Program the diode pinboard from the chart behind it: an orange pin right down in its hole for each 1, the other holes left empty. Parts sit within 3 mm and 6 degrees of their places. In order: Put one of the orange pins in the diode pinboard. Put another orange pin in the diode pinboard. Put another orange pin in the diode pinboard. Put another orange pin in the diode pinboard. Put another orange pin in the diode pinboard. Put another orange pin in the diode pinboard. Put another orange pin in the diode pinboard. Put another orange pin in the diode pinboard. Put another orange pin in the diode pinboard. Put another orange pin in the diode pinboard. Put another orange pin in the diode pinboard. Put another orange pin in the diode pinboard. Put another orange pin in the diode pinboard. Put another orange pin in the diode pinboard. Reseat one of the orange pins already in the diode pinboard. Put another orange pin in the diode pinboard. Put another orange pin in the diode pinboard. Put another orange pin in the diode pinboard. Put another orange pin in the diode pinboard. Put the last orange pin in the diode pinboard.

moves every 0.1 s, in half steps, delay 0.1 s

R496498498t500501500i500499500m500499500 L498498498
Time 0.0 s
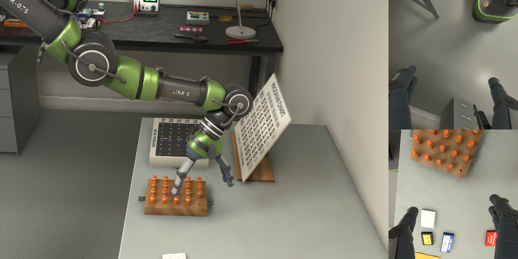C529 R516694527500600500591500542126t500425646i512574647m488574647e450610519 L381694731500600500409500458126t500575645i512426647m488426647e362618661

R502498496504496496500t500509500i500491500m500491500
R513496493509490493500t500512500i500488500m500488500
R525494489513482487500t500511500i500489500m500489500
R532492483518474484500t500510499i500490499m500490499
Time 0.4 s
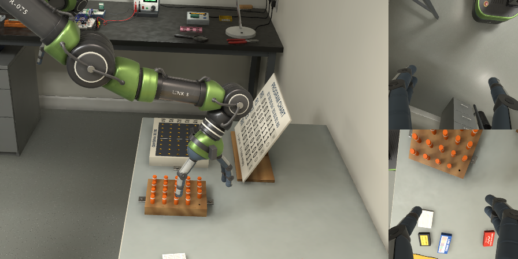C529 R517694526503600503589496545112t500434646i512564647m488564647e450610519 L381694731500600500409500458126t500575645i512426647m488426647e362618661

R535492478520468480500t500511500i500489500m500489500
R533490474519464478500t500511500i500489500m500489500
R529490471517462478500t500511500i500489500m500489500
R524490468514460479500t500507500i500495500m500495500
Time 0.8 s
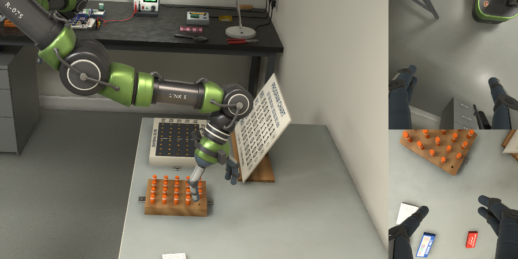C529 R523692523512598515578481559088t500447646i512552647m488552647e447613515 L381694731500600500409500458126t500575645i512426647m488426647e362618661

R518490466512460481500t500502500
R512490463510458481500t500506500i500495500m500495500
R504492462506458481500t500515499i500488500m500488500
R499494458504458482500t500504500i500497500m500497500
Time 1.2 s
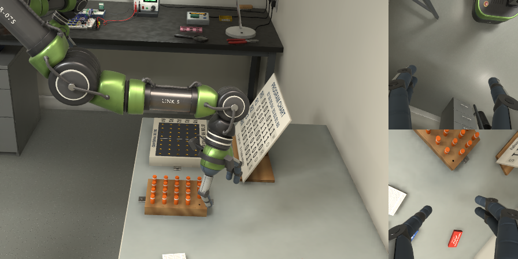C529 R527691518518595526559468574075t500453646i512546647m488546647e443618511 L381694731500600500409500458126t500575645i512426647m488426647e362618661

R491496457502458484500t500497500i500502500m500502500
R487498454500456484500
R481498452498456486500
R476500449493456487500
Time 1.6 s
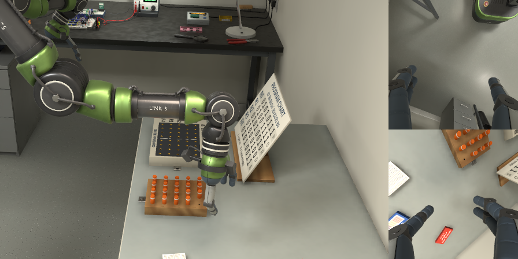C529 R526690511519593532535463586073t500454646i512545647m488545647e436623508 L381694730500600500409500458126t500575645i512426647m488426647e362618661

R468502446491456489500
R462504445489456491500
R458506445487458490500
R454506445487458492500
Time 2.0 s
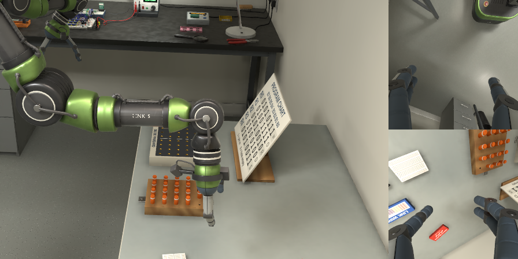C529 R521691502516593532508466594075t500453646i512546647m488546647e428627505 L381694730500600500409500458126t500575645i512426647m488426647e362618661

R448508442485458494500
R442508441482458496500
R438508441480458498500
R434508442478460500500
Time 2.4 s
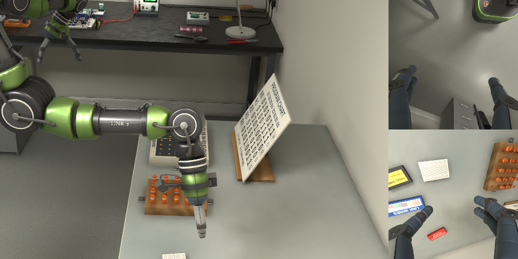C529 R512692492512595527483475595075t500453646i512546647m488546647e418632504 L381694730500600500409500458126t500575645i512426647m488426647e362618661

R430508440476460501500
R428508442475460503500
R424506441475462503500
R422504443473462505500
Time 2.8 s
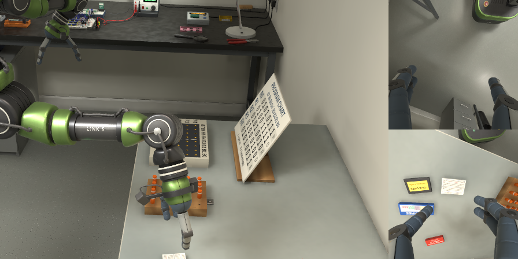C529 R500694482506599516461488591075t500453646i512546647m488546647e406635504 L381694730500600500409500458126t500575645i512426647m488426647e362618661

R425502447475466505500
R434500456477472505500
R453500469485482504500
R474500483492490503500
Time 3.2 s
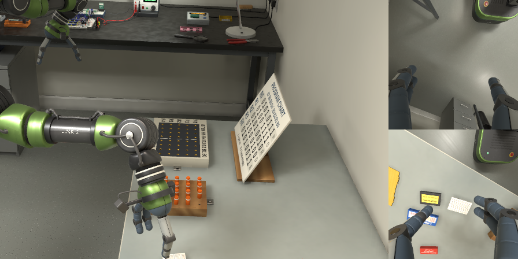C529 R488694473501600502444499583075t500453646i512546647m488546647e394638505 L381694730500600500409500458126t500575645i512426647m488426647e362618661

hold
hold
hold
hold
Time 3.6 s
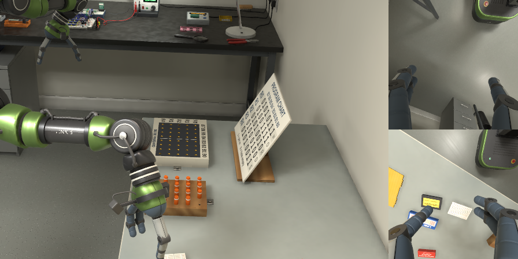C529 R486694472500600500442500581075t500453646i512546647m488546647e391638506 L381694731500600500409500458126t500575645i512426647m488426647e362618661

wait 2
R498498498
hold
R498500496
hold
R498500498
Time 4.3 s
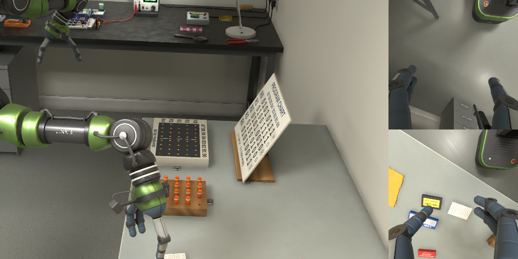C529 R486694472500600500442500581075t500453646i512546647m488546647e391638506 L381694730500600500409500458126t500575645i512426647m488426647e362618661

hold
B500501500
B503506500
B508514500
B514525500
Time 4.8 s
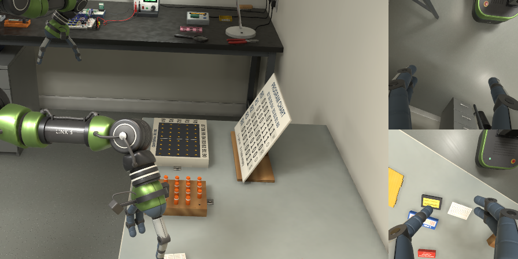C529 R486694472500600500442500581075t500453646i512546647m488546647e391638507 L381694731500600500409500458126t500575645i512426647m488426647e362618662

B519535500
B524543500
B528550499
B530555499
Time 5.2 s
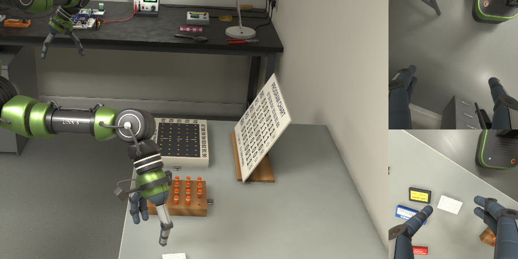C529 R487694487500600501442500581075t500453646i512546647m488546647e393638521 L382693745500600500409500458126t500575645i512426647m488426647e363617677

B532559499
B533561500
B533561500
B532559500
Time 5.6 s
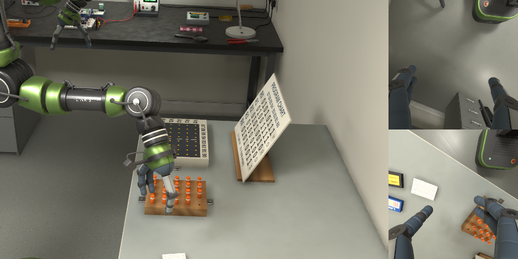C529 R489694514500600500442500581075t500453646i512546647m488546647e394638549 L385694773500600500409500458126t500575645i512426647m488426647e365618704

B531556500
B528552500
B524545499
B520537499
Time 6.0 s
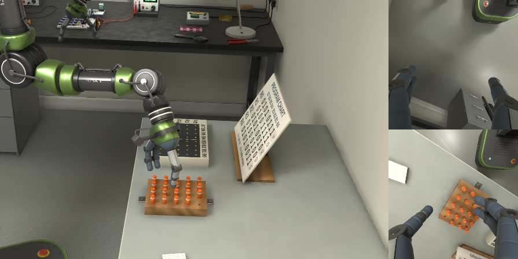C529 R491694542500600500442500581075t500453646i512546647m488546647e396638576 L386694801500600500409500458126t500575645i512426647m488426647e367618731

B516528500
B510518500
B504508500
hold
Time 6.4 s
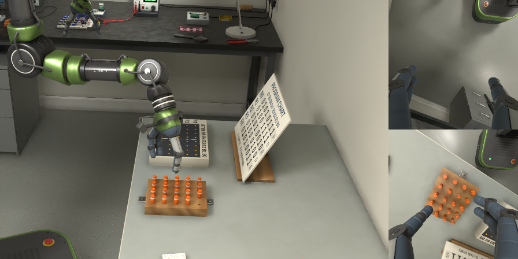C529 R491694556500600500442500581075t500453646i512546647m488546647e397638590 L388694815500600500409500458126t500575645i512426647m488426647e368618745

hold
hold
hold
R500498504
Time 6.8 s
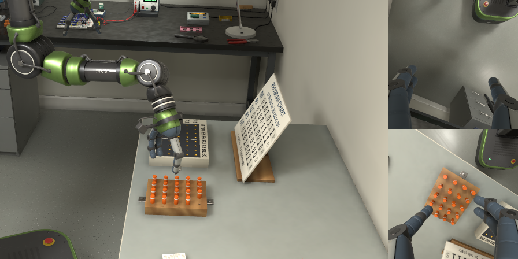C529 R491694555500600500442500582075t500453646i512546647m488546647e397638590 L388693814500600500409500459126t500575645i512426647m488426647e368618745

hold
hold
hold
hold
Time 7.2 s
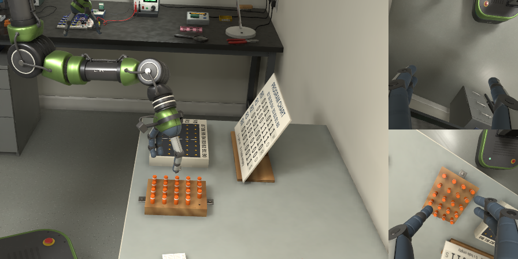C529 R492694556500600500442500581075t500453646i512546647m488546647e397638590 L388694815500600500409500459126t500575645i512426647m488426647e368618746

hold
hold
hold
R506498503t500507500i500493500m500493500
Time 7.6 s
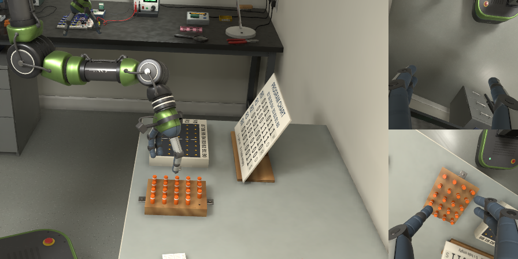C529 R491694556500600500442500581075t500453646i512546647m488546647e397638590 L388694815500600500409500458126t500575645i512426647m488426647e368618746

R515498508t500512500i500488500m500488500
R529500515500498500500
R542500521t500512500i500488500m500488500
R554500526t500512500i500488500m500488500
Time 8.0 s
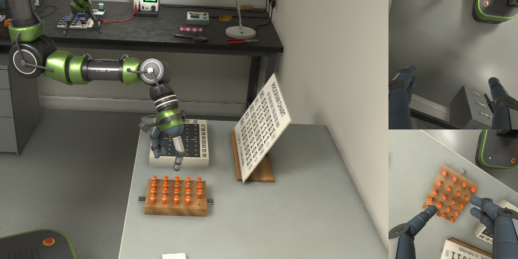C529 R494694557500600500442500581057t500463646i512537647m488537647e399638590 L388694815500600500409500459126t500575645i512426647m488426647e368618746

R561498529500498500500t500512500i500488500m500488500
R561502531t500513500i500487500m500487500
R561506531t500504499i500497499m500497499
R557516528t500512496i500490497m500490497
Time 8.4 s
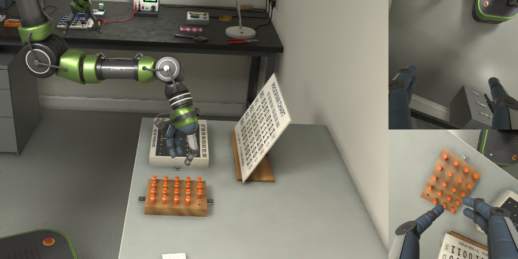C529 R504694562500600500441500581030t500476646i512524647m488524647e408636589 L388694815500600500409500459126t500575645i512426647m488426647e368618746

R553528528t500503499i500498499m500498499
R544542523t500510497i500492498m500492498
R534552518t500498502i500500501m500500501
R521558510t500502500i500498500m500498500
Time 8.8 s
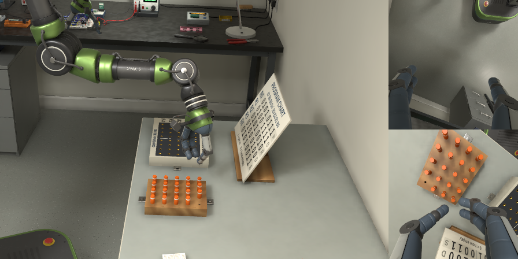C529 R513698567500600500441500581017t500484644i512518645m488518645e417634589 L388694815500600500409500459126t500575645i512426647m488426647e368618746

R513558507t500508497i500493498m500493498
R506548503t500497501i500501501m500501501
R502534500
R498518500
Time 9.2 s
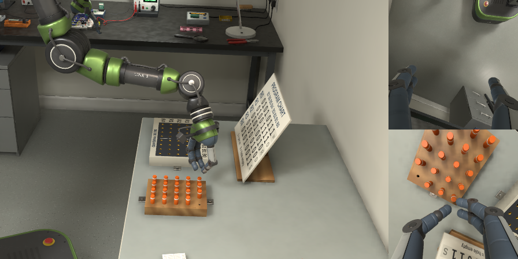C529 R517708569499600500441500581007t500489643i512513644m488513644e422632589 L388694815500600500409500459126t500575645i512426647m488426647e368618746

R498508498
hold
hold
hold
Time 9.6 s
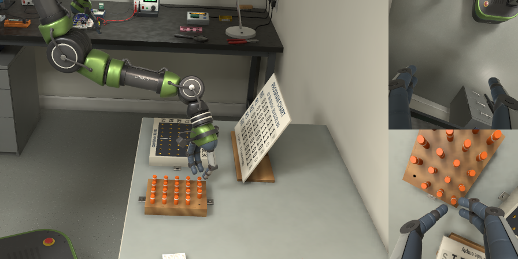C529 R517711569500600500441500581018t500481645i512517646m488517646e423632589 L388694815500600500409500459126t500575645i512426647m488426647e368618746

R498510500
R498520500t500504500i500496500m500496500
R498526502
R500524500t500505500i500495500m500495500
R498518500t500504500i500495500m500495500
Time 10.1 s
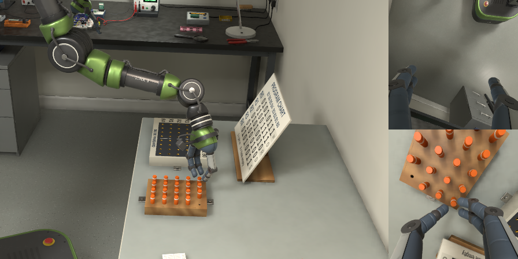C529 R517713569500600500441500581014t500484645i512515646m488515646e424632589 L388694815500600500409500459126t500575645i512426647m488426647e368618746

R498510498t500505498i500496499m500496499
R498504498t500502500i500498500m500498500
R498500498t500503499i500498499m500498499
R498492498t500506498i500494498m500496498
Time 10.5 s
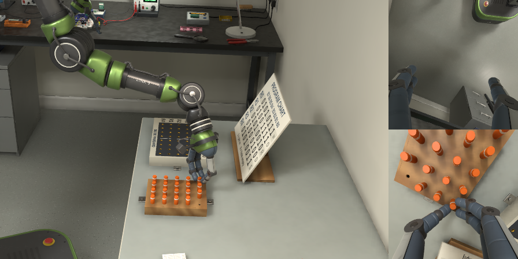C529 R517716569500600500441500581006t500488645i512512646m488511646e425631589 L388694815500600500409500459126t500575645i512426647m488426647e368618746

R498480498t500509496i500492497m500493497
R498460500t500507497m500495498
R496444502t500509496i500489496m500495498
R486430515t500516492i500483492m500491496
